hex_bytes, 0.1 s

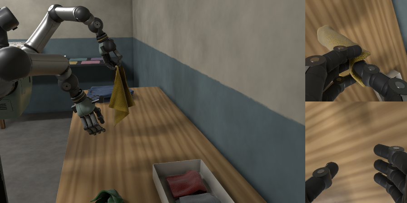R -229 454 1139, 44 87 22, -8 29 -96, 49, tips 0 -34 145, 23 33 147, 0 33 147, -23 33 146. L -189 257 1498, 42 90 9, 87 -37 -33, 2, tips 0 6 143, 23 -2 144, 0 -14 147, -23 -4 145. Base. Camera 674, 0 29 96, 100 0 0

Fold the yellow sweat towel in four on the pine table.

8008008008008008009A9800800800800800800800800800800800800800800800800800800FFF8008008008008008008008008008008008007E28637FE
